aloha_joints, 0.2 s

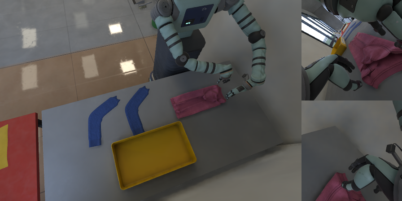R joints 65 1 -58 59 85 -72 -5, 450 162 89, 0 -11 -99, 9 99 -11, 36, tips 12 15 105, 18 63 106, 3 64 105. L joints 62 41 -66 56 137 -61 -67, 579 161 87, 14 -11 -98, -7 99 -12, 36, tips 13 -15 104, 18 -63 105, 4 -63 106. Torso joints 314. Base. Camera 790 -563 998, -36 16 -92, 31 95 4
[1.087, 0.719, -1.159, 0.980, 2.393, -1.061, -1.164, 0.44, 0.013, -0.015, 0.104, 0.018, -0.063, 0.105, 0.004, -0.063, 0.106, 1.133, 0.018, -1.016, 1.035, 1.480, -1.255, -0.089, 0.44, 0.012, 0.015, 0.105, 0.018, 0.063, 0.106, 0.003, 0.064, 0.105, 0.314, 0.000, 0.000, 0.000]

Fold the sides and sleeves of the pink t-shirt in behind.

[1.087, 0.719, -1.159, 0.982, 2.392, -1.061, -1.163, 0.44, 0.013, -0.015, 0.104, 0.018, -0.064, 0.105, 0.004, -0.063, 0.106, 1.132, 0.019, -1.016, 1.037, 1.480, -1.254, -0.089, 0.44, 0.012, 0.015, 0.105, 0.018, 0.064, 0.106, 0.003, 0.064, 0.105, 0.314, 0.000, 0.000, 0.000]
